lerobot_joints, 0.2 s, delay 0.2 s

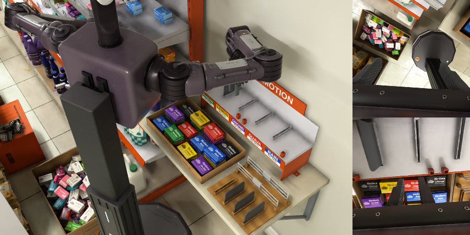R joints 88 49 -103 96 -76 -3 161, 486 -247 1062, 0 0 -100, -41 -91 0, 26. L joints 103 86 -127 141 -73 -18 142, 259 290 1058, 0 0 -100, 0 -100 0, 110. Torso joints 925. Base. Camera -718 -750 2240, 58 39 -72, 52 -86 -5
{"right_j1.pos": 88.4, "right_j2.pos": 49.0, "right_j3.pos": -102.6, "right_j4.pos": 95.9, "right_j5.pos": -76.3, "right_j6.pos": -2.7, "right_j7.pos": 160.9, "right_grip.pos": 24, "left_j1.pos": 103.4, "left_j2.pos": 85.9, "left_j3.pos": -127.3, "left_j4.pos": 140.7, "left_j5.pos": -73.5, "left_j6.pos": -17.7, "left_j7.pos": 141.9, "left_grip.pos": 100, "t1.pos": 924.7, "forward.pos": 0.0, "left.pos": 0.0, "turn_left.pos": 0.0}

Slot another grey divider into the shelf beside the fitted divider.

{"right_j1.pos": 89.2, "right_j2.pos": 66.8, "right_j3.pos": -105.6, "right_j4.pos": 114.8, "right_j5.pos": -75.3, "right_j6.pos": -7.1, "right_j7.pos": 161.3, "right_grip.pos": 24, "left_j1.pos": 103.8, "left_j2.pos": 85.9, "left_j3.pos": -127.0, "left_j4.pos": 140.9, "left_j5.pos": -74.0, "left_j6.pos": -17.3, "left_j7.pos": 142.2, "left_grip.pos": 100, "t1.pos": 922.2, "forward.pos": 0.0, "left.pos": 0.0, "turn_left.pos": 0.0}
